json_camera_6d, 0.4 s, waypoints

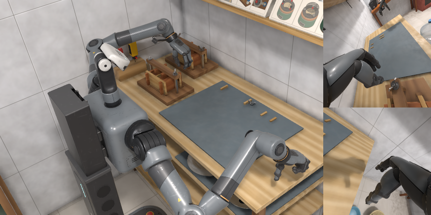R 470 238 1336, 12 79 60, 92 -31 23, 90, tips 16 -8 123, 28 97 126, 6 101 125, -13 41 67. L 106 -219 1873, 13 79 60, -79 -29 55, 26, tips 17 -25 124, 25 -67 124, 6 -68 125, -13 -40 67. Base. Camera 1163, -12 -79 -60
{"right": {"position": [0.470, 0.238, 1.336], "rotation": [-0.368, -0.522, 0.770, 0.922, -0.310, 0.230], "gripper": 0.090, "thumb": [0.016, -0.008, 0.123], "index": [0.028, 0.097, 0.126], "middle": [0.006, 0.101, 0.125], "ring": [-0.013, 0.041, 0.067]}, "left": {"position": [0.106, -0.219, 1.873], "rotation": [-0.603, 0.539, -0.587, -0.787, -0.287, 0.546], "gripper": 0.026, "thumb": [0.017, -0.025, 0.124], "index": [0.025, -0.067, 0.124], "middle": [0.006, -0.068, 0.125], "ring": [-0.013, -0.040, 0.067]}, "base": [0.000, 0.000, 0.000]}

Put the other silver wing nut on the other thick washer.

{"right": {"position": [0.471, 0.238, 1.337], "rotation": [-0.368, -0.522, 0.770, 0.923, -0.309, 0.231], "gripper": 0.091, "thumb": [0.016, -0.008, 0.123], "index": [0.029, 0.101, 0.125], "middle": [0.006, 0.101, 0.125], "ring": [-0.013, 0.040, 0.066]}, "left": {"position": [0.208, -0.178, 1.853], "rotation": [-0.222, 0.611, -0.759, -0.967, -0.041, 0.250], "gripper": 0.026, "thumb": [0.017, -0.026, 0.124], "index": [0.026, -0.068, 0.124], "middle": [0.006, -0.067, 0.125], "ring": [-0.013, -0.040, 0.067]}, "base": [0.000, 0.000, 0.000]}
